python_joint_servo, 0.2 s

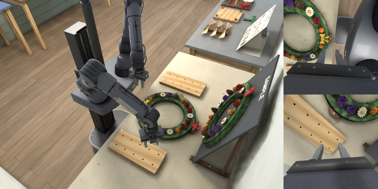R joints 7 37 -1 85 -23 57 50, 527 -292 132, 0 0 -100, 70 71 0, 49. L joints -58 25 -13 125 -12 46 145, 267 10 172, -1 0 -100, -100 0 1, 31. Torso joints 532. Base. Camera 825 -770 1105, -39 56 -73, 85 53 -5
right.servo_j([0.114, 0.654, -0.020, 1.488, -0.406, 0.988, 0.876])
right.gripper.move(0.049)
left.servo_j([-1.009, 0.434, -0.229, 2.174, -0.203, 0.808, 2.522])
left.gripper.move(0.031)
torso.move(0.532)
base.move(0.000, 0.000, 0.000)

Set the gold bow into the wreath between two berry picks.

finish()
